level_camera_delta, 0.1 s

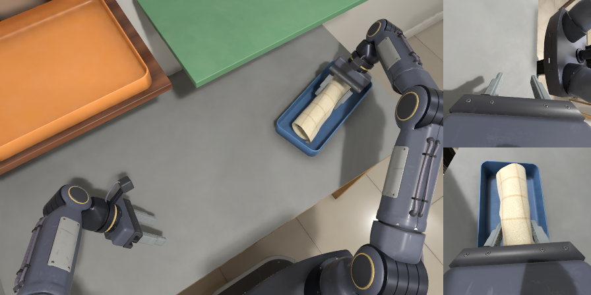R 317 866 557, -49 79 -36, -75 -17 64, 58. L -165 815 152, 63 78 -6, 45 -42 -79, 60. Base. Camera 916, -1 91 41, 100 1 0

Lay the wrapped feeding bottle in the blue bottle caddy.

R504514497500500500483 L500500500500500500500 B500500500
